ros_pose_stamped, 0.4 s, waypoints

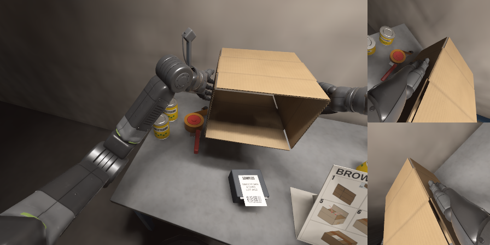R 515 -286 395, 40 88 -24, 65 -46 -61, 29, tips 56 104 74, 27 143 97, 5 153 102, -18 145 98, -40 121 87. L 541 -101 394, 15 -96 -23, -75 -26 61, 30, tips 56 -104 74, 27 -144 96, 4 -154 99, -18 -146 95, -40 -123 85. Base. Head 5 47. Camera 72 5 705, 68 6 -73, 9 -100 0
right_pose: {position: {x: 0.5154, y: -0.2861, z: 0.3952}, orientation: {x: -0.766, y: -0.181, z: -0.377, w: 0.488}}
right_gripper: {position: 0.0291}
right_thumb: {thumb_x: 0.0556, thumb_y: 0.1041, thumb_z: 0.0741}
right_index: {index_x: 0.0271, index_y: 0.1433, index_z: 0.0970}
right_middle: {middle_x: 0.0049, middle_y: 0.1532, middle_z: 0.1022}
right_ring: {ring_x: -0.0177, ring_y: 0.1445, ring_z: 0.0977}
right_little: {little_x: -0.0398, little_y: 0.1212, little_z: 0.0874}
left_pose: {position: {x: 0.5410, y: -0.1013, z: 0.3941}, orientation: {x: 0.733, y: -0.283, z: 0.307, w: 0.537}}
left_gripper: {position: 0.0303}
left_thumb: {thumb_x: 0.0558, thumb_y: -0.1036, thumb_z: 0.0741}
left_index: {index_x: 0.0265, index_y: -0.1441, index_z: 0.0959}
left_middle: {middle_x: 0.0039, middle_y: -0.1537, middle_z: 0.0993}
left_ring: {ring_x: -0.0182, ring_y: -0.1455, ring_z: 0.0955}
left_little: {little_x: -0.0395, little_y: -0.1229, little_z: 0.0846}
base: {forward: 0.0000, left: 0.0000, turn_left: 0.000}
head: {pan: 0.089, tilt: 0.820}

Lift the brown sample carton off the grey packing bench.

right_pose: {position: {x: 0.5155, y: -0.2821, z: 0.3950}, orientation: {x: -0.761, y: -0.185, z: -0.375, w: 0.496}}
right_gripper: {position: 0.0258}
right_thumb: {thumb_x: 0.0554, thumb_y: 0.1041, thumb_z: 0.0742}
right_index: {index_x: 0.0273, index_y: 0.1407, index_z: 0.0999}
right_middle: {middle_x: 0.0044, middle_y: 0.1488, middle_z: 0.1070}
right_ring: {ring_x: -0.0180, ring_y: 0.1441, ring_z: 0.0972}
right_little: {little_x: -0.0397, little_y: 0.1229, little_z: 0.0849}
left_pose: {position: {x: 0.5394, y: -0.1055, z: 0.3949}, orientation: {x: 0.726, y: -0.289, z: 0.305, w: 0.545}}
left_gripper: {position: 0.0270}
left_index: {index_x: 0.0266, index_y: -0.1417, index_z: 0.0987}
left_middle: {middle_x: 0.0060, middle_y: -0.1492, middle_z: 0.1059}
left_ring: {ring_x: -0.0169, ring_y: -0.1406, ring_z: 0.1015}
left_little: {little_x: -0.0395, little_y: -0.1228, little_z: 0.0847}
base: {forward: 0.0012, left: 0.0132, turn_left: -0.009}
